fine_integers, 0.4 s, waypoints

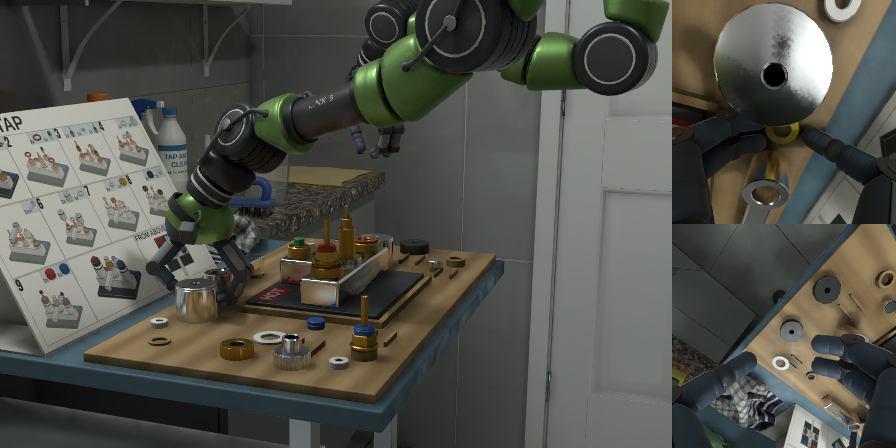R 548 -314 164, 0 0 -100, -75 66 0, 47, tips 0 -33 130, 12 32 130, -12 32 131. L 643 105 13, 0 0 -100, 98 21 0, 31, tips 0 25 129, 12 -23 131, -12 -23 131. Base. Camera 52 1174 379, 34 -92 -21, -94 -35 0
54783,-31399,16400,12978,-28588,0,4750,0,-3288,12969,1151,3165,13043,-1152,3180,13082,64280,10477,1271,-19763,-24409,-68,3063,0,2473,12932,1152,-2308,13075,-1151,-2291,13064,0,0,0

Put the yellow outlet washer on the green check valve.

54771,-31406,16397,12978,-28590,-3,4755,0,-3335,13012,1151,3204,13062,-1152,3203,13111,64120,10492,1006,-19687,-24365,-7,1692,0,1713,12777,1152,-1593,12989,-1151,-1572,12980,-5,59,4
